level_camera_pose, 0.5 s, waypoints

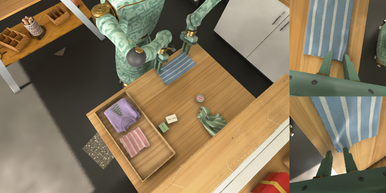R 77 988 559, -14 87 -48, 52 -35 -78, 26. L 268 987 687, -10 88 -46, -52 35 78, 26. Base. Camera 1011, -1 94 34, 100 1 0
R519747390486587452552465422026 L567747422490588454448535578026 B500500500

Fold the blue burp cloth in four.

R518741391487587453552466422030 L566741423489588454449535579030
